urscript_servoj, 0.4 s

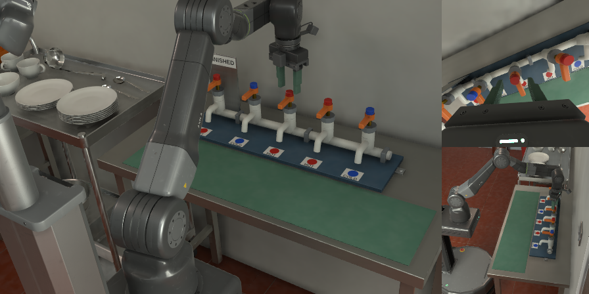R joints -11 54 44 0 82 28, 732 59 175, 0 0 -100, -31 -95 0, 52. Torso joints 452. Base. Camera -482 -611 894, 66 51 -55, 56 -82 -9
servoj([-0.1837, 0.9484, 0.7643, 0.0002, 1.4279, 0.4956])
rq_move(134)
set_torso([0.452])
set_base([0.000, 0.000, 0.0000])

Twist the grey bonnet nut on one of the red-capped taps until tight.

servoj([-0.1856, 0.9956, 0.8233, 0.0001, 1.3233, 0.4978])
